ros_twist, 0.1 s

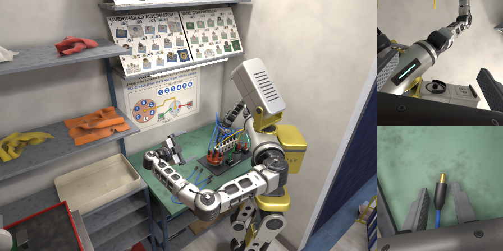R 200 -577 16, 47 25 -85, 46 -89 0, 32. L 388 37 413, -69 -71 -13, 41 -53 74, 110. Base. Camera 342 911 1043, 4 -86 -52, -100 -5 -1

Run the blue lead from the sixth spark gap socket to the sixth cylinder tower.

right_twist: {linear: {x: 0.000, y: 0.000, z: 0.000}, angular: {x: 0.00, y: 0.00, z: 0.00}}
right_gripper: {position: 0.001}
left_twist: {linear: {x: 0.000, y: 0.000, z: 0.000}, angular: {x: 0.00, y: 0.00, z: 0.00}}
left_gripper: {position: 0.110}
cmd_vel: {linear: {x: 0.000, y: 0.000}, angular: {z: 0.00}}
